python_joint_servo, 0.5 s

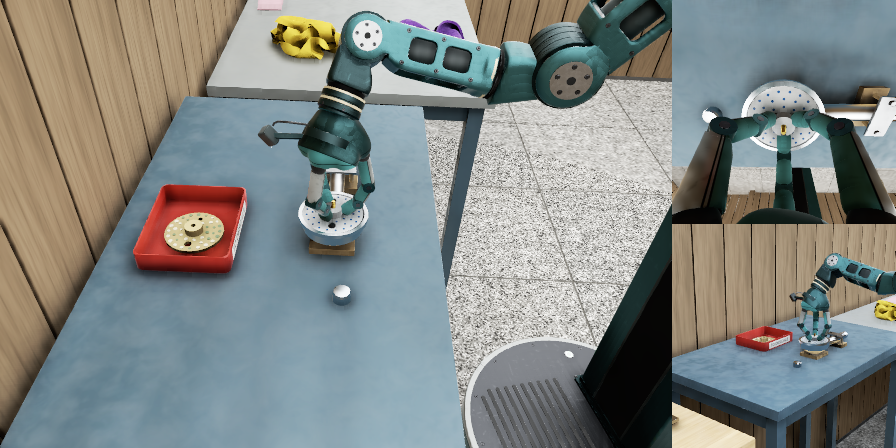R joints 16 32 70 35 -83 119, 582 -78 69, 0 0 -100, -68 -73 1, 21, tips 0 -19 151, 16 9 151, -16 9 151. Torso joints 779. Base. Camera 719 576 606, -16 -74 -65, -98 19 2
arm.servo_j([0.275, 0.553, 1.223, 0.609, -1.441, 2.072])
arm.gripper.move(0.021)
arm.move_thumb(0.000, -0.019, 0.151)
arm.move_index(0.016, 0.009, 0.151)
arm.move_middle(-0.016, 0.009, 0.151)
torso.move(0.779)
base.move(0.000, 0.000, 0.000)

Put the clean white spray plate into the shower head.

arm.servo_j([0.276, 0.553, 1.226, 0.609, -1.444, 2.074])
arm.gripper.move(0.026)
arm.move_thumb(0.000, -0.023, 0.152)
arm.move_index(0.019, 0.011, 0.152)
arm.move_middle(-0.019, 0.011, 0.152)
base.move(0.000, 0.000, -0.001)
